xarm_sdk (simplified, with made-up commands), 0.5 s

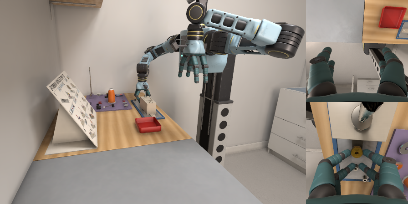R 328 -220 35, 0 0 -100, 100 7 0, 26, tips 19 -21 129, 19 21 130, -19 11 128, -19 -11 128. L 286 360 292, 0 0 -100, 0 -100 0, 112, tips 19 66 131, 19 -66 131, -19 -66 131, -19 66 131. Base. Camera 658 1001 406, -30 -91 -29, -95 31 2
right.set_servo_cartesian([327.7, -219.8, 34.8, 179.8, 0.0, 93.8])
right.set_gripper_position(197)
right.move_thumb(18.6, -21.0, 129.4)
right.move_index(18.6, 21.1, 130.0)
right.move_middle(-18.6, 11.3, 128.2)
right.move_ring(-18.6, -11.3, 128.2)
left.set_servo_cartesian([285.6, 360.1, 292.5, -180.0, 0.1, 0.0])
left.set_gripper_position(850)
left.move_thumb(18.6, 66.1, 131.0)
left.move_index(18.6, -66.1, 131.0)
left.move_middle(-18.6, -66.1, 131.0)
left.move_ring(-18.6, 66.1, 131.0)
base.move(0.0, 0.0, 0.0)

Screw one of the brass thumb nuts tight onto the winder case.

right.set_servo_cartesian([323.9, -219.2, 34.3, 180.0, 0.0, 83.8])
right.set_gripper_position(172)
right.move_thumb(18.6, -19.0, 131.4)
right.move_index(18.6, 18.3, 129.6)
right.move_middle(-18.6, 13.7, 129.3)
right.move_ring(-18.6, -13.7, 129.3)
left.set_servo_cartesian([285.6, 360.3, 292.4, -180.0, 0.1, 0.0])
